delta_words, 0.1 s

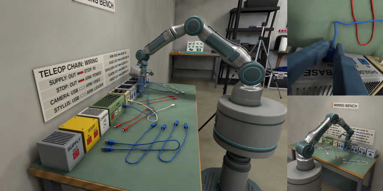R -24 374 1128, -7 96 -26, -25 -27 -93, 15. Base. Camera 1239, 0 34 94, 100 0 0

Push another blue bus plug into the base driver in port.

R left 5 away 1 tipleft 1 close 15 B500500500
